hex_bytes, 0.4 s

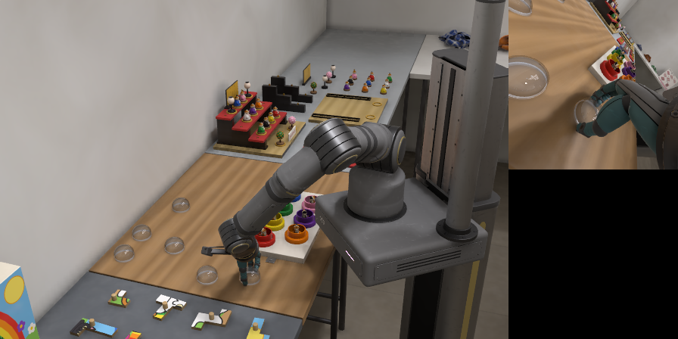R -45 922 1199, 0 100 0, 31 0 95, 44, tips 12 11 104, 18 67 105, 3 67 105. Base. Camera 936, -2 46 89, 100 3 0

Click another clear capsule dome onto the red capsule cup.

80D8B657B800800800A22800800800800800800800800800800800800
